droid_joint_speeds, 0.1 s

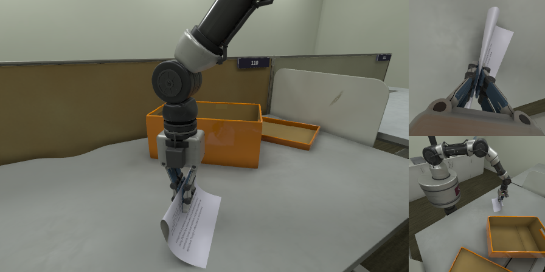R joints 1 76 65 0 40 86, 617 -8 63, 0 0 -100, -100 -6 0, 2. Torso joints 162. Camera 470 358 370, 25 -90 -37, -96 -26 0

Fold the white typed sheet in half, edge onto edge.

[0.00, 0.09, -0.21, 0.00, 0.16, 0.00, 0.89, 0.000]
